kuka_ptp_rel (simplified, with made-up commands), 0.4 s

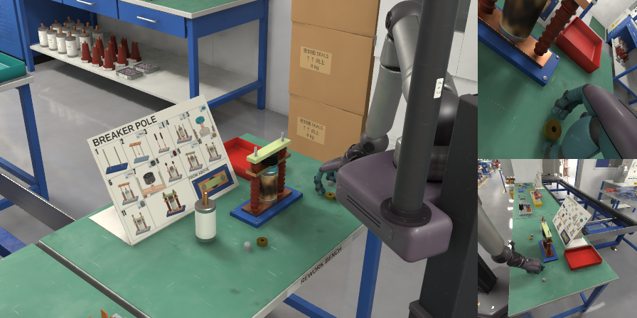R joints 27 74 5 98 -57 -28 7, 516 -86 817, 0 0 -100, 91 42 0, 42, tips 15 18 124, 24 75 126, 6 75 125, -10 40 66, -22 39 59. Torso joints 857. Camera -733 795 1756, 80 -37 -48, -42 -91 1

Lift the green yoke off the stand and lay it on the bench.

PTP_REL {A1 -1.56, A2 -7.46, A3 0.93, A4 6.35, A5 2.04, A6 1.35, A7 0.43}
GRIP(45.5)
SET_thumb({thumb_x 0.0, thumb_y -2.1, thumb_z 0.0})
SET_index({index_x -0.5, index_y 1.6, index_z 0.0})
SET_middle({middle_x -0.3, middle_y 1.1, middle_z -0.1})
